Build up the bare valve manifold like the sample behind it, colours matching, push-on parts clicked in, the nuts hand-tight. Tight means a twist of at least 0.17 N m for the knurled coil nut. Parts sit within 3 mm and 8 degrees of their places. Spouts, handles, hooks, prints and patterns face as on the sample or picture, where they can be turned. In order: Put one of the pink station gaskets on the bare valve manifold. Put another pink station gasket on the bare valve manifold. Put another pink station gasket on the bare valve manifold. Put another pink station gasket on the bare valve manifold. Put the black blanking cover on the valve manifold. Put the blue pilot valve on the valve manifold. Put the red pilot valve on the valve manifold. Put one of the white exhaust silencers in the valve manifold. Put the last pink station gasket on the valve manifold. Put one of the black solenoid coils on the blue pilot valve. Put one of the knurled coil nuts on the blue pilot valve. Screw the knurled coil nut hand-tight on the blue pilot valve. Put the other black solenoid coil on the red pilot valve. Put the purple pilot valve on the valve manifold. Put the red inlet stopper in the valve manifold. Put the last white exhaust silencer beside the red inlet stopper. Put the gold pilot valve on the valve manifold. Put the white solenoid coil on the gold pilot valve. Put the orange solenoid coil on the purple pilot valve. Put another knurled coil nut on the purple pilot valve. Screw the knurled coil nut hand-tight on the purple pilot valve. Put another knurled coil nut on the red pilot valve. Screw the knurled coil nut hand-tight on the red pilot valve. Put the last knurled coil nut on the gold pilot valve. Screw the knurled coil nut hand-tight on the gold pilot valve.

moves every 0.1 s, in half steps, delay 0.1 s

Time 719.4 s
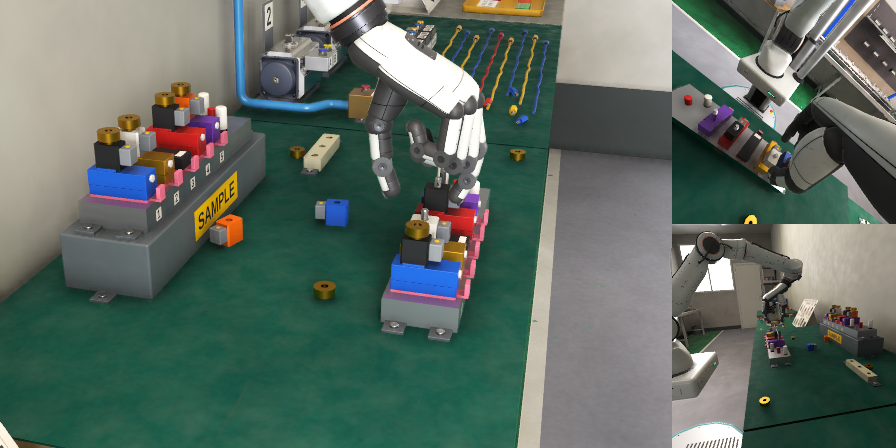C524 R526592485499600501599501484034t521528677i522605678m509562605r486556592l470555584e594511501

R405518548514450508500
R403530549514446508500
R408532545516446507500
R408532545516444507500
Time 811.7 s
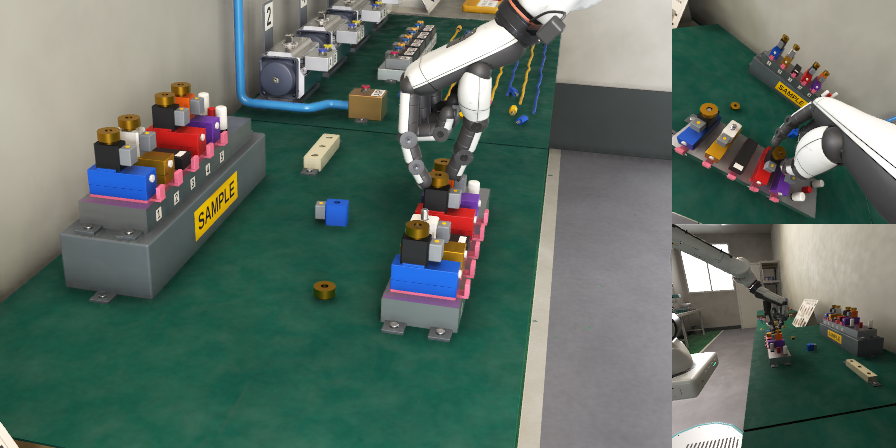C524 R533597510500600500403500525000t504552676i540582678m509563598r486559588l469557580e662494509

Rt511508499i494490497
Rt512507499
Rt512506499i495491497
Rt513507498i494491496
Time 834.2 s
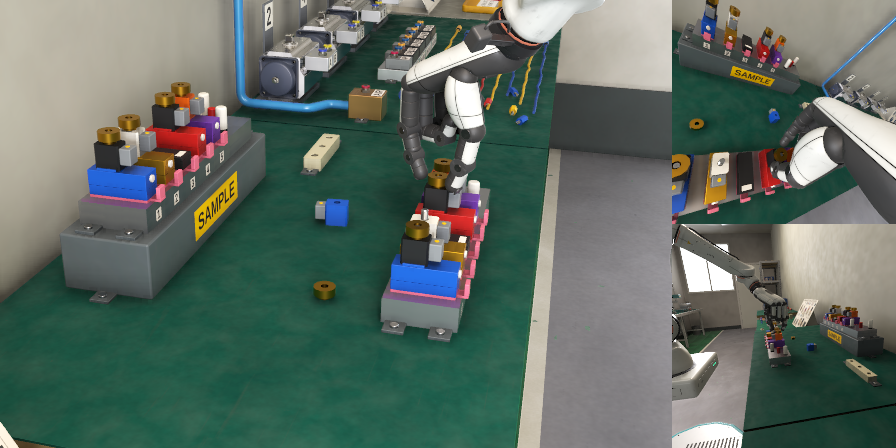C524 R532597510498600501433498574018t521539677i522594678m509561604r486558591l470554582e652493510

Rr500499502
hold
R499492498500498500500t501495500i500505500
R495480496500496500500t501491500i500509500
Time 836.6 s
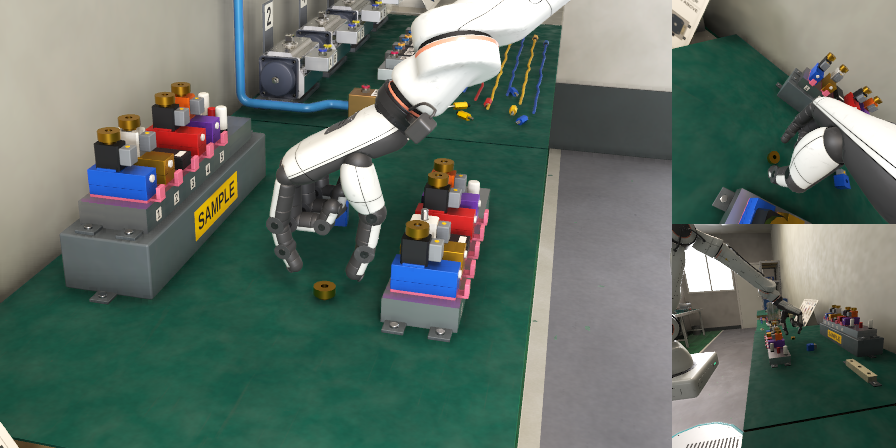C524 R497614480500600500403500524031t521530677i522603678m509562605r486557594l470555584e617499501

hold
R503508501t500506500i500495500
R503520501500502500500
R503526501i499495500
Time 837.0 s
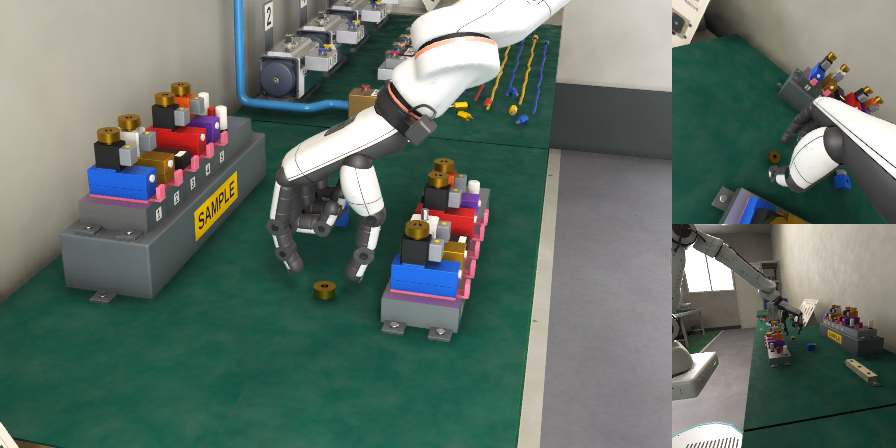C524 R497616480500600501403500524028t521532677i522601678m509562605r486557594l470555584e617499501

R503522501t500509498i500491498m500500499r500500499l500500499
R503518501t500501500i500498500m500500501r499500500l501500500
R503512501t500499500m500500501
R501506502r500500501l500500501
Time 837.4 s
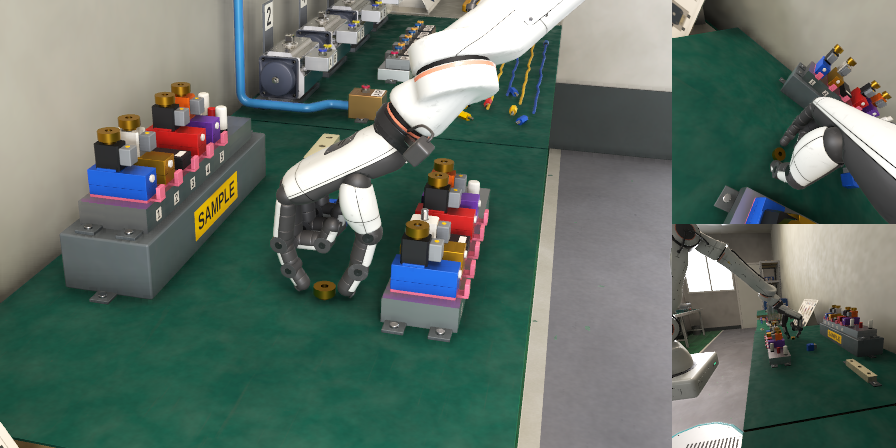C524 R497621480500600501403500524018t521539676i522596678m509561605r486557593l470555584e615500500

hold
Ri499501500
Ri499501500
Rt500503500i499497500
Rt500505500i500495500
R504498502t500505500i500495500
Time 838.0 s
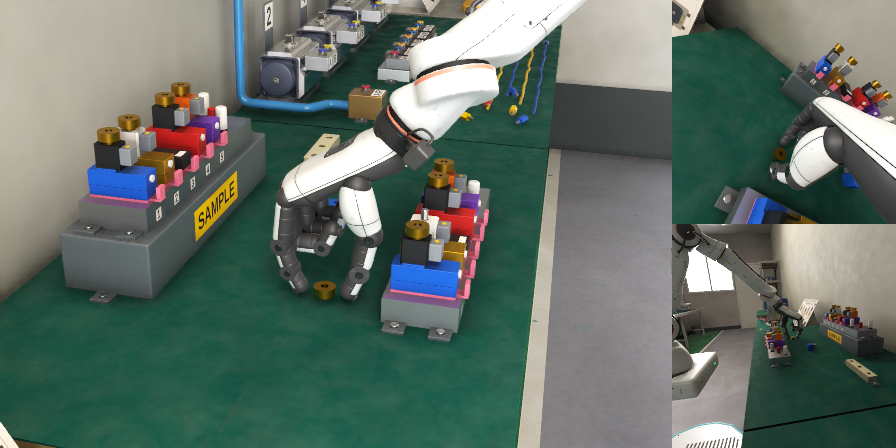C524 R497621480500600501403500524020t521537677i521596678m509561606r486557594l469555585e614500500

R504498502t500504500i500494500
Rt500504500i500494500
Rt500504500i500494500
Rt500504500i501493500
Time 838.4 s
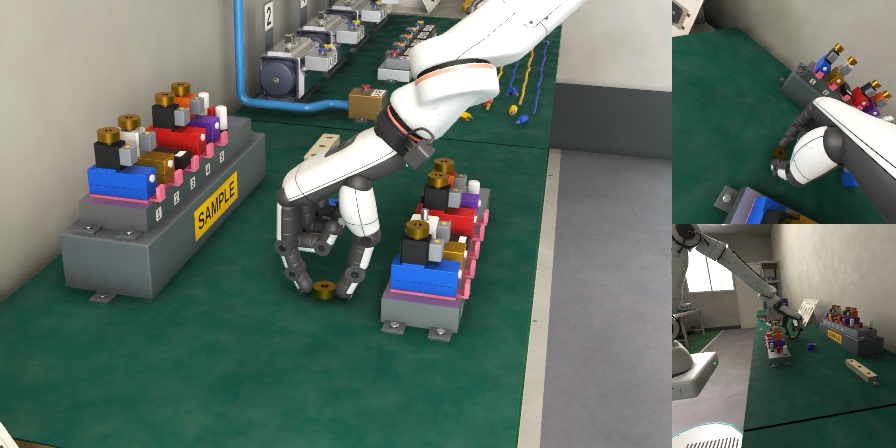C524 R497621480500600501403500524012t522543677i522590679m509561606r486557594l469555585e614500500

Rt500499500i501493500
Rt500502499i501495498m500500499r500500499
Rt501508498i501491497m500500497r500501497l501501497
Rt501515496i501489496m500499495r500500496l501501496
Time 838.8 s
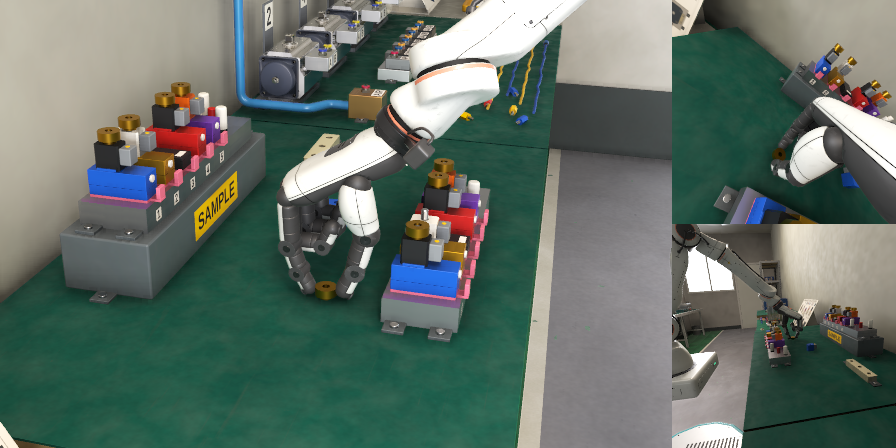C524 R497621480500600501403500524010t521542677i522586678m509562605r486557594l469555585e614500500

Rm500500495r500500496
Rt502514496i502488496m500500495r500500496l501501496
Rt502513497m500500495r500500496
Rm500500496r500500496l501501497
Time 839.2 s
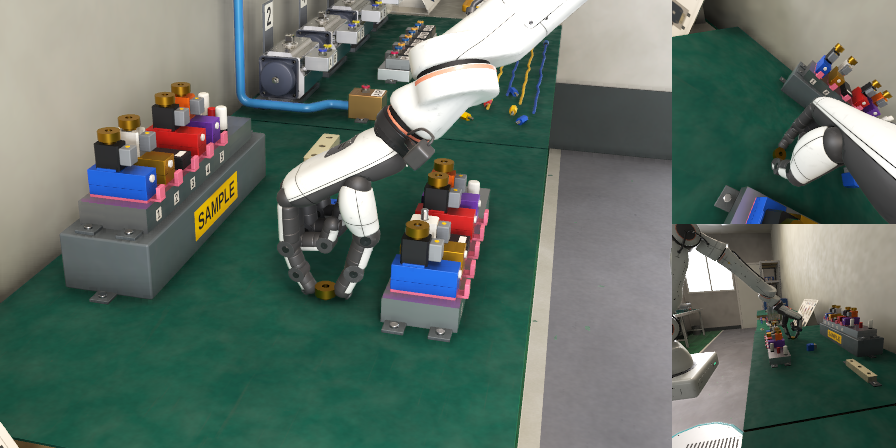C524 R497621480500600501403500524008t521545676i522586678m509562599r486557588l470557580e614500500

Rm500500496r500501496l500501497
Rm500500496r500501496l500501497
R501496502
R501486502t503513497i501489497m500500496r499501496l500501497
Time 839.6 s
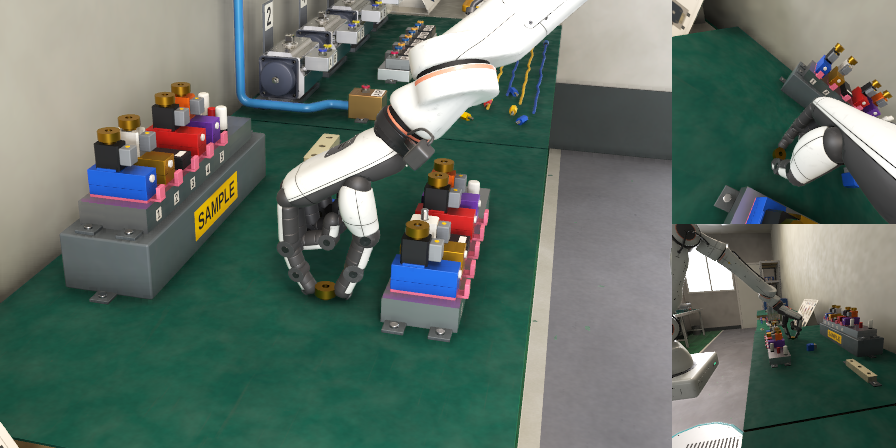C524 R497621480500600501403500524008t521544676i523586678m509562594r486558584l470558576e614500500

R503474501
R503454501m500501497r499501497l500501497
R503438501m500502498r500502498
R508420502
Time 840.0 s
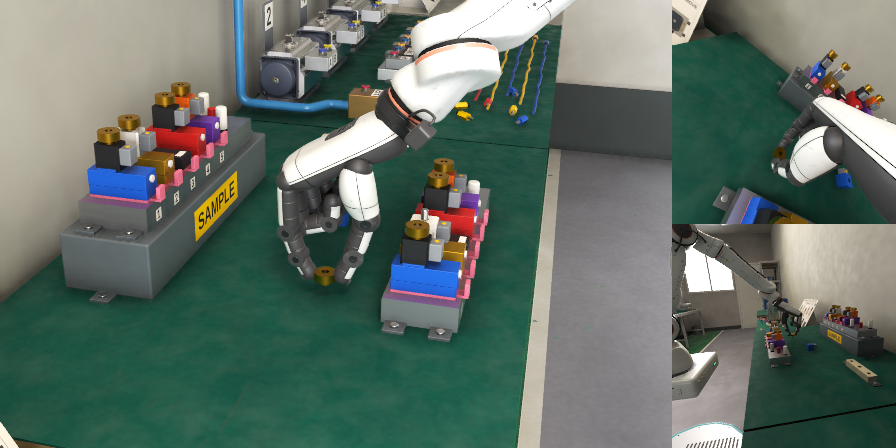C524 R497614480500600500403500524008t522545676i522586678m509562591r486559580l469559573e617499500

R519412504
R542420507
R566434511
R582450515
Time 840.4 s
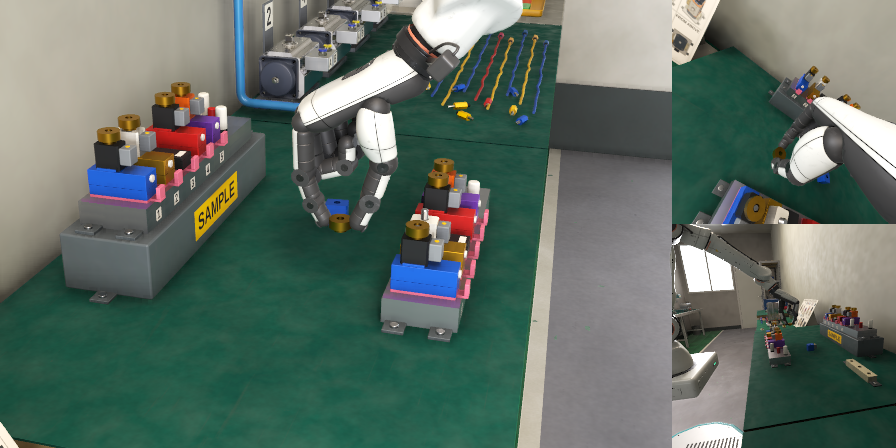C524 R504597480499600500403499524009t522545676i522586678m509564590r486560579l469559572e628495503

R588462516
R579476514
R568486512
R547498508
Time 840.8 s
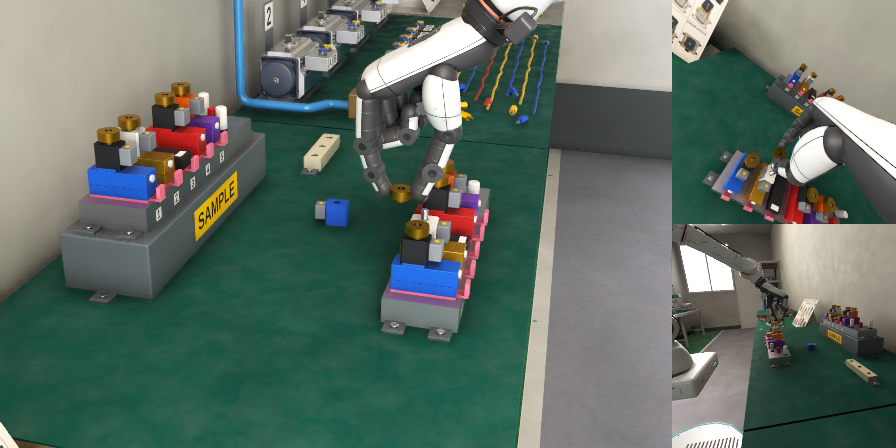C524 R521590483499600500403499524009t522545676i522586678m509564590r486560579l469559572e647493508

R529506505
hold
R504502502
R501500502
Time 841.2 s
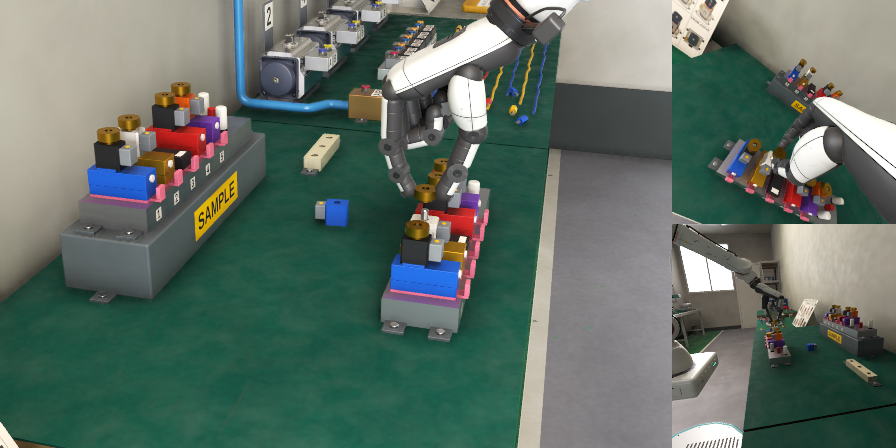C524 R526591484499600500403499524009t522545676i522586678m509564590r486560579l469559572e653493510

hold
hold
R503506501497500499500
R504514502
R504518502498500501500
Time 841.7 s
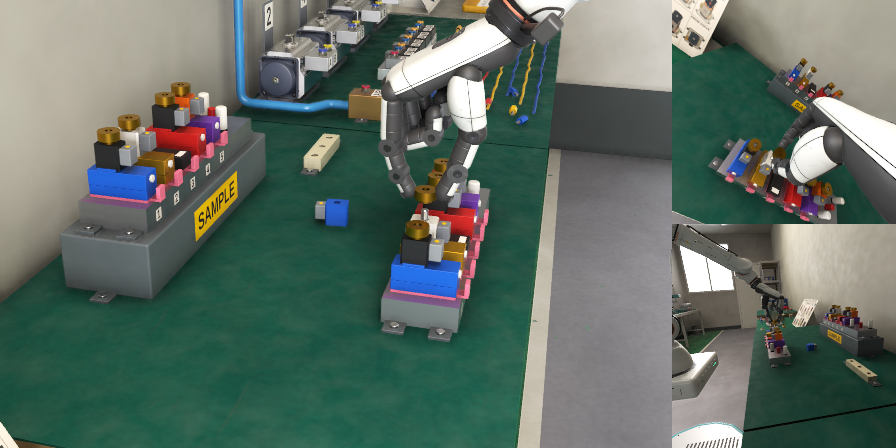C524 R526591484500600500403500524009t522545676i522586678m509564590r486560579l469559572e653493510

R503514501
R502512499
R503512501
R501508502
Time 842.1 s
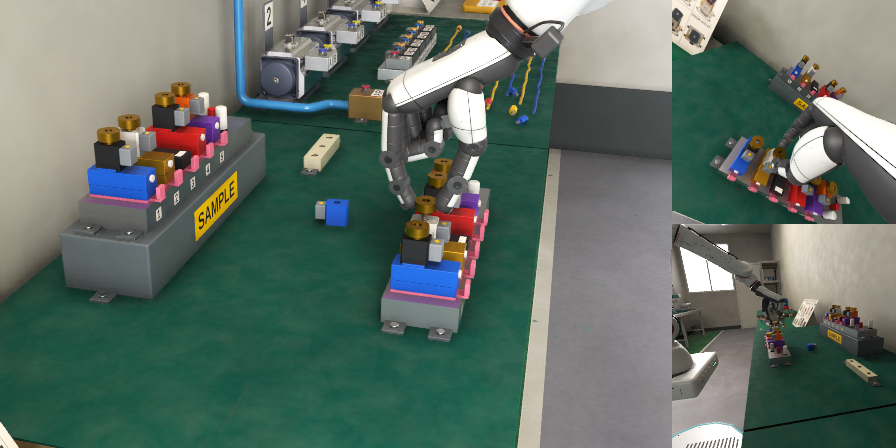C524 R527595484500600499403500524009t522545676i522587678m509564590r486560579l469559572e652493510

hold
hold
Rt501506498i501494498m500500502r500499501l500500501
Rt500496500i500504500m500500503r500499503l500499502
Rt498495500i502505500m500499504r500499504l501499503
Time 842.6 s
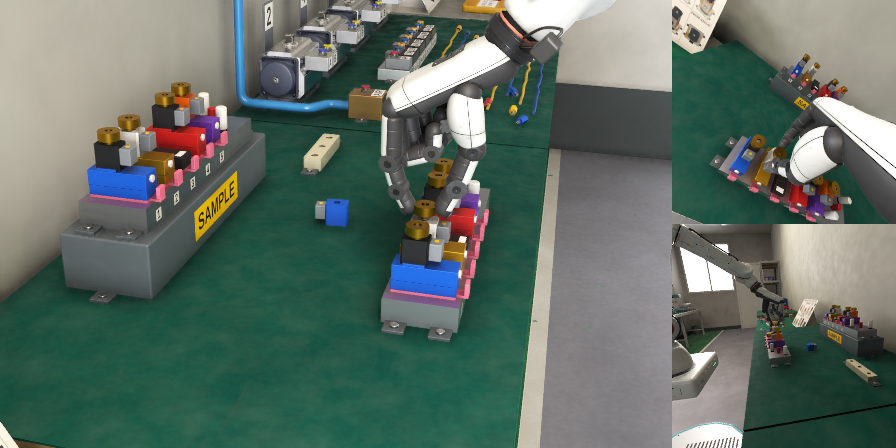C524 R526596484500600499403500524009t522546676i522587678m509564590r486560579l469559572e652493510

Rt492497500i507503500m500499504r500500504l501499503
Rt486502500i514497500m500500503r500500503
Rt483508500i515493500m500500503l500500502
Rt489509500i511491500r500499502
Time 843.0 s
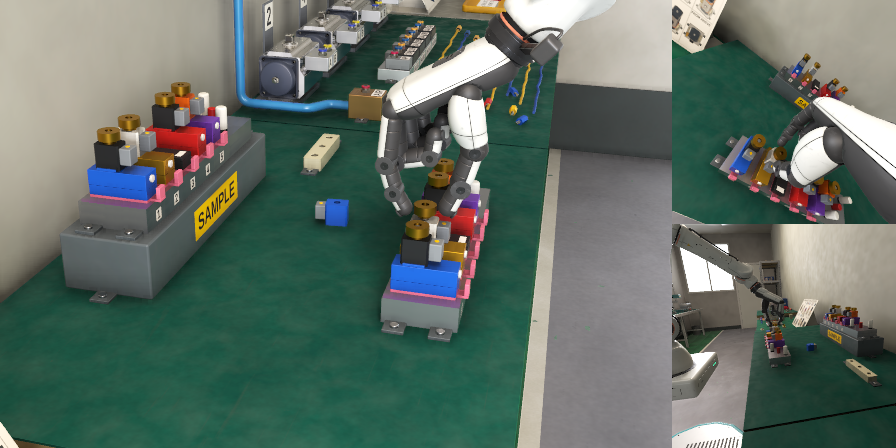C524 R527596484500600499403500524014t514542676i529591678m510563595r486559584l469558576e652493510

Rt498510500i502491499m500500502l501500502
Rt507512499i496488497r500500502
Rt510513498i493487496m500500501
Rt512509499i495491497m500500501r500500501
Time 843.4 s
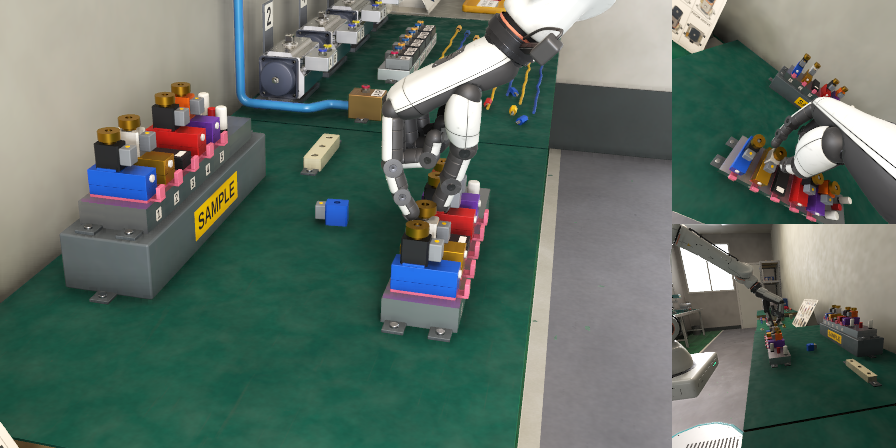C524 R527596484500600499403500524000t505552677i538580678m509563597r486558586l470558578e652493510

Rt512508499i495492497
Rt513507499i495492497m500500501l500499501
Rt513508498i494492497
Rt513509497i493491496r500500501
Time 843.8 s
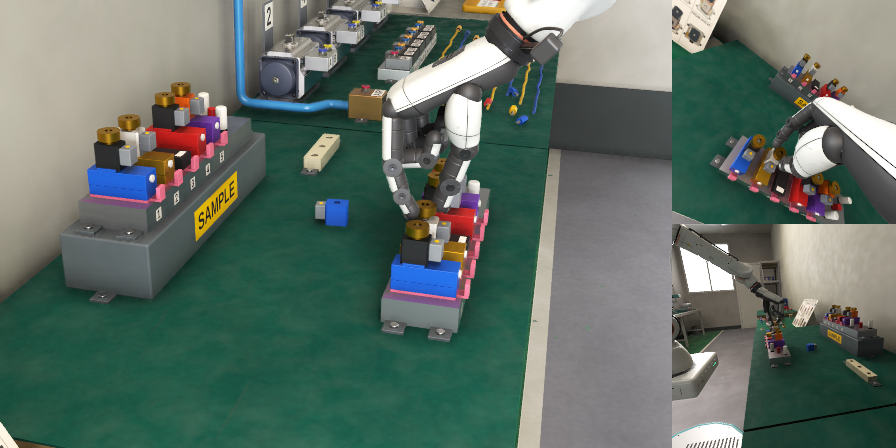C524 R527596484500600499403500524000t508551677i535582679m509563598r486558587l470558578e652493510

Rt514511496i493490496
Rt514512496i494489496m500500501
Rt513514496i495487496
hold
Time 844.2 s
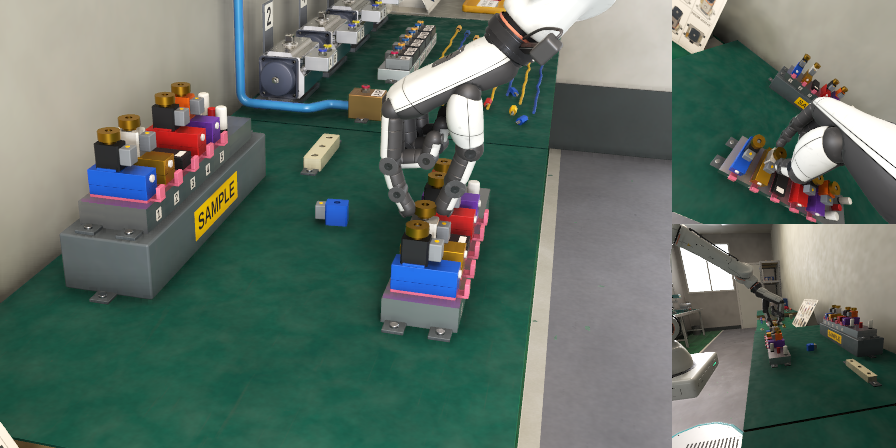C524 R526596484500600499403500524008t516545677i527586679m509563599r486558588l469557579e652493510

Rt502500499i497501499
R502498499t499496499i499504499
Ri500504499
Rt494498500i505502500
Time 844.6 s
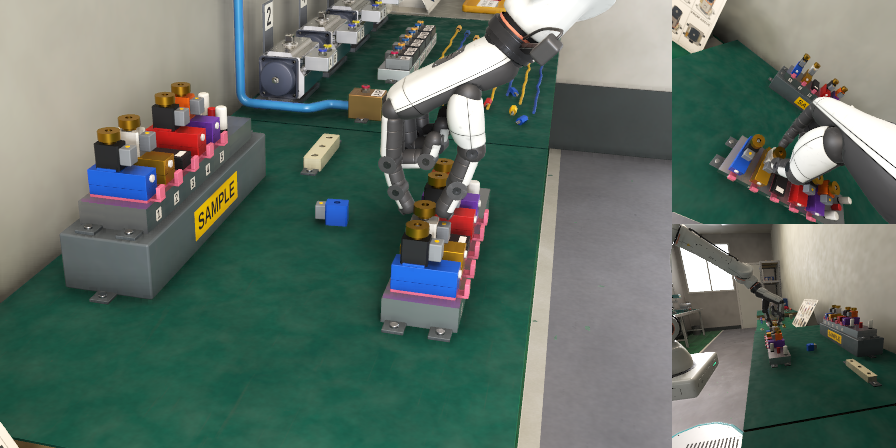C524 R527596484500600499403500524011t522544677i522589678m510563600r486558588l469557579e652493510

Rt488501500i512499500
Rt483506500i515494500
Rt485509500i513492500
Rt494510500i506491500
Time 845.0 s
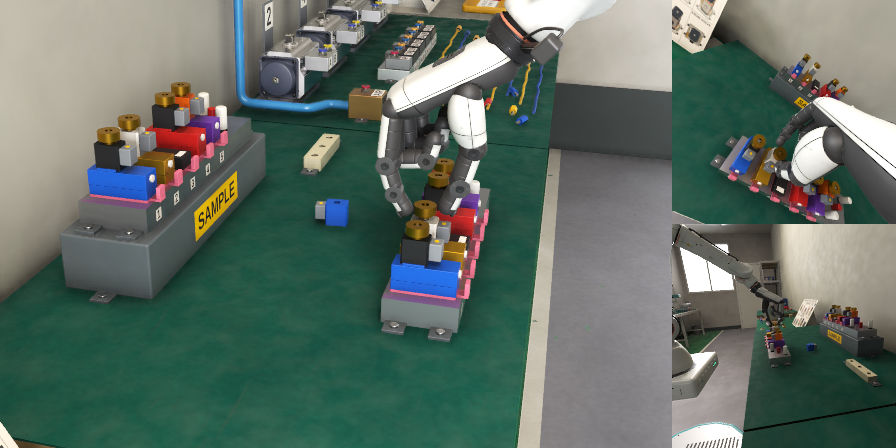C524 R527596484500600499403500524012t510543677i533589678m509563600r486558588l469557579e652493510

Rt504512499i498489498
Rt511513498i494487497
Rt512508499i494491497
hold
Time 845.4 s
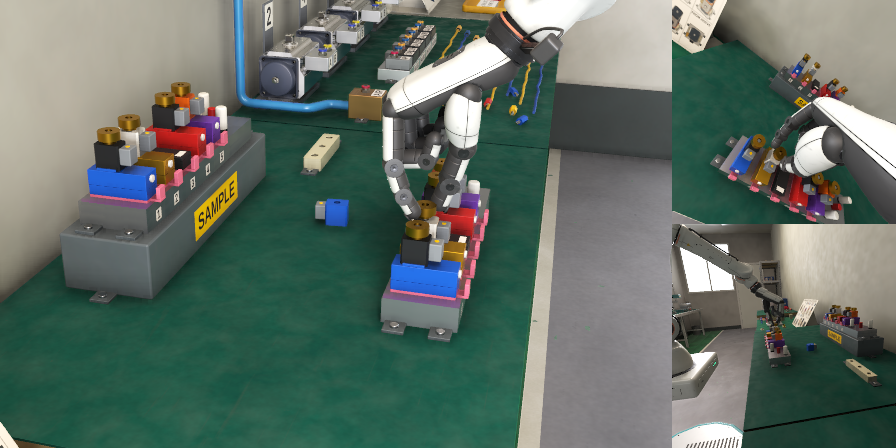C524 R527596484500600499403500524000t505553676i538579678m509563600r486558588l469557579e652493510

Rt512507499i495492497
Rt512508498i495492497
Rt512509497i493491496
Rt513510496i493491495
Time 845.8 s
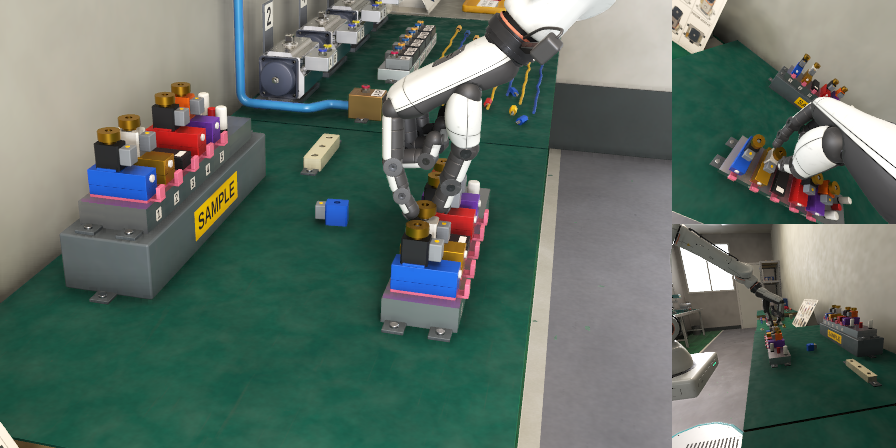C524 R527596484500600499403500524001t509550677i535582679m509563600r486558588l469557579e652493510

Rt513511496i493490495
Rt512513496i494488496
Rt510514496
Rt504500499i497500500
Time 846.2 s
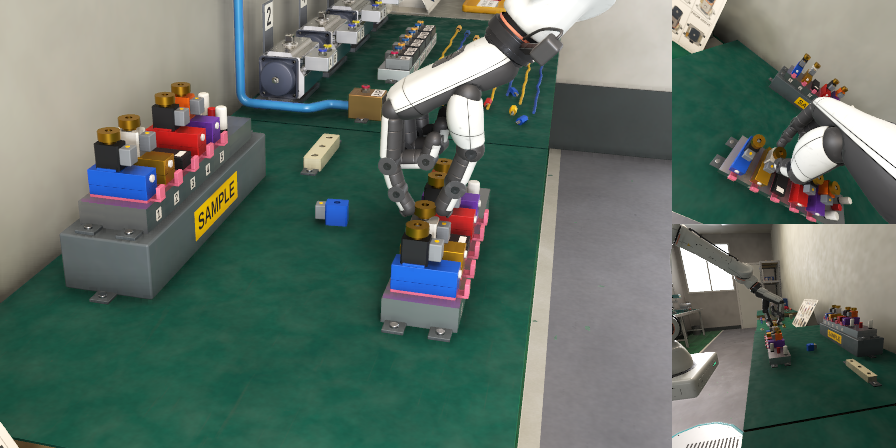C524 R526596484500600499403500524008t518546677i525587678m509563600r486558588l469557579e652493510

Rt502497500i499502500
Rt501496499i500504499
Rt498497500i503503500
Rt491500500i509500500
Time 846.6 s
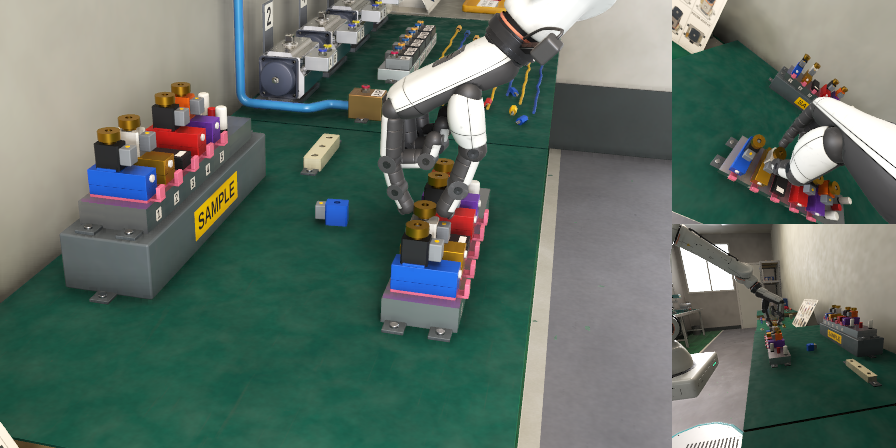C524 R526596484500600499403500524011t521543677i522589679m510563600r486558588l469557579e652493510

R501500502t485504500i514496500
Rt484508500i515492500
Rt490509500i509492500
Rt500511500i501490499
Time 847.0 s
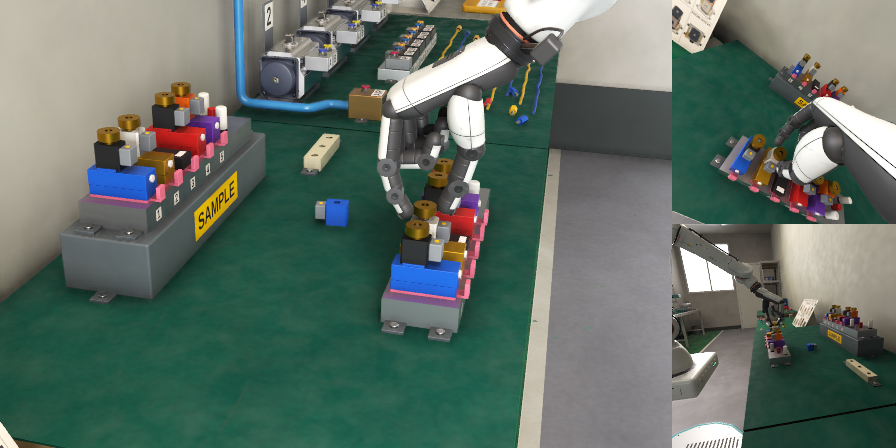C524 R527596484500600499403500524009t507545677i536587679m509563600r486558588l469557579e652493510

Rt508513499i495487497
Rt511513498i493487496
Rt511508499i494491497
Rt512507499
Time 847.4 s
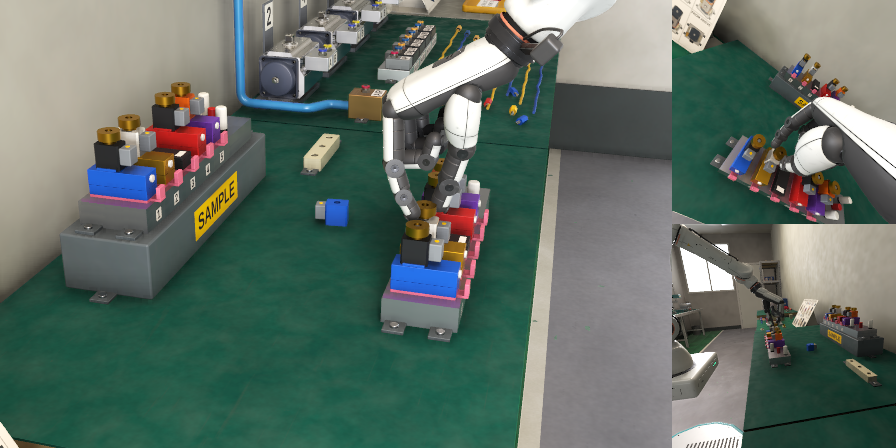C524 R527596484500600499403500524000t505553677i538580679m509563600r486558588l469557579e652493510

Rt513507498i495492496
Rt514508497i494491496
Rt514509497i493491496
Rt514511496i493489495
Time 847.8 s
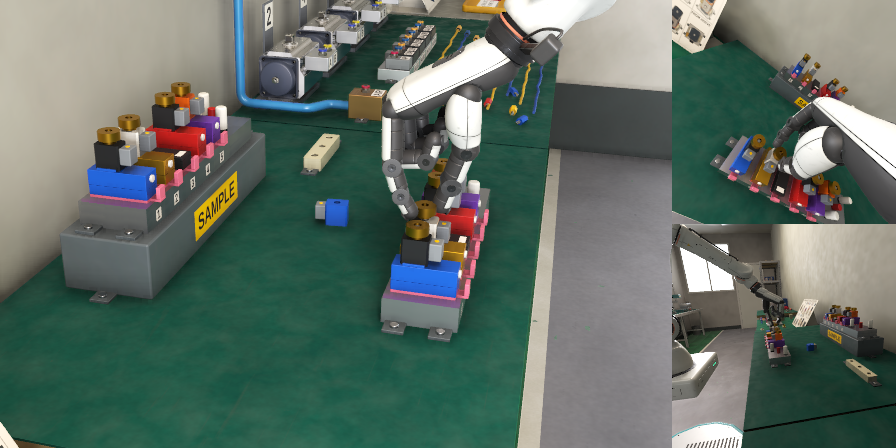C524 R527596484500600499403500524003t509549677i534583679m509563600r486558588l469557579e652493510

Rt513513496i493488496
Rt511514496i495487496
hold
Rt501499499i498501499
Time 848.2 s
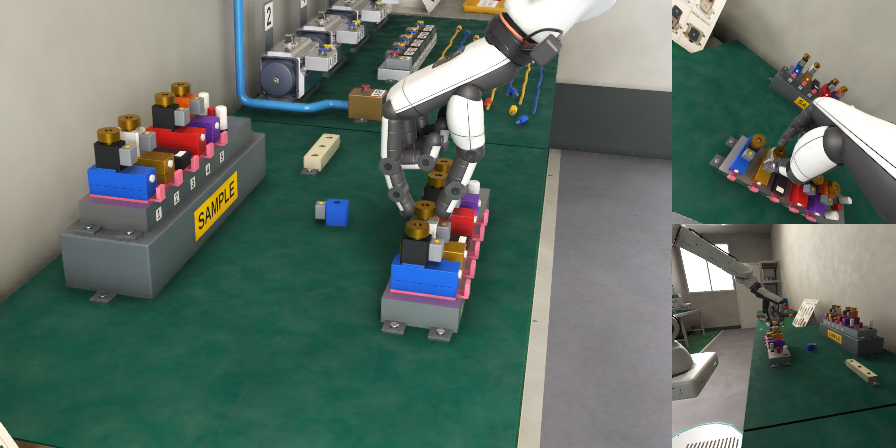C524 R527596484500600499403500524008t521546677i524587679m509563600r486558588l469557579e652493510

Rt499496499i499504499
Rt498496499i501504499
Rt493498500i506502500
Rt486502500i512498500
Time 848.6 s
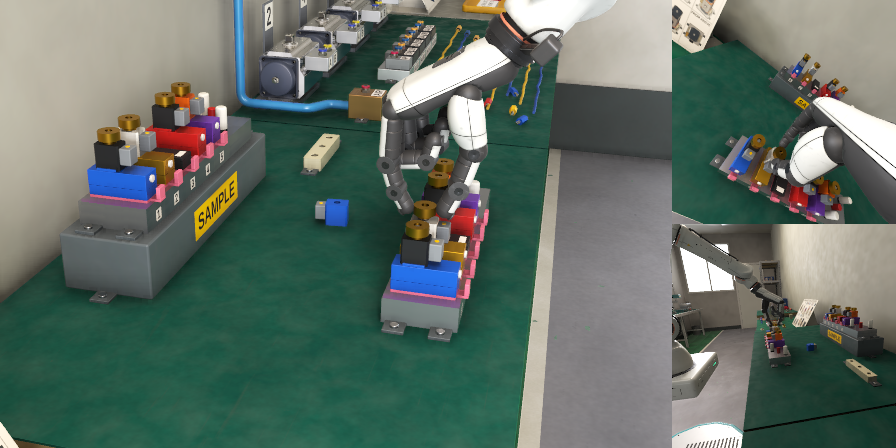C524 R527596484500600499403500524013t522543676i522590678m510563600r486558588l469557579e652493510

Rt483507500i515494500
Rt487509500i512492500
Rt496510500i504491500
Rt505512499i497488498
